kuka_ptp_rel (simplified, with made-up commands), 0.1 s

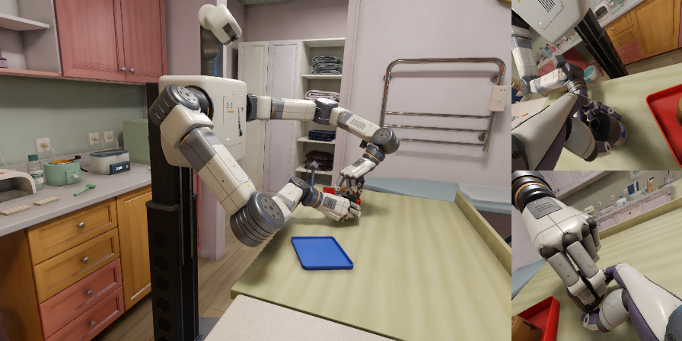R joints 46 11 -91 100 -19 -65 149, 490 177 912, 32 80 -50, 93 -36 1, 55, tips 18 9 125, 23 79 125, 5 78 125, -10 42 56, -22 42 51. L joints 89 38 -104 82 127 -86 -110, 491 178 964, 0 0 -100, 85 53 0, 53, tips 22 -12 124, 23 -82 126, 5 -79 126, -10 -43 55, -22 -42 51. Torso joints 749. Base. Camera 526 -860 1281, -34 91 -23, 93 35 3

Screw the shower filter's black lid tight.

R: GRIP(84.7)
R: SET_thumb({thumb_x -1.0, thumb_y -5.0, thumb_z -0.1})
R: SET_index({index_x 0.0, index_y 5.9, index_z 0.0})
R: SET_middle({middle_x 0.7, middle_y 6.8, middle_z 0.0})
R: SET_ring({ring_x 0.1, ring_y -1.1, ring_z 3.0})
R: SET_little({little_x -0.2, little_y -0.7, little_z 2.6})
L: GRIP(84.5)
L: SET_thumb({thumb_x -2.2, thumb_y 5.5, thumb_z 0.0})
L: SET_index({index_x 0.1, index_y -6.3, index_z 0.0})
L: SET_middle({middle_x 0.5, middle_y -6.3, middle_z 0.0})
L: SET_ring({ring_x 0.3, ring_y 0.9, ring_z 3.9})
L: SET_little({little_x -0.1, little_y 0.9, little_z 2.8})
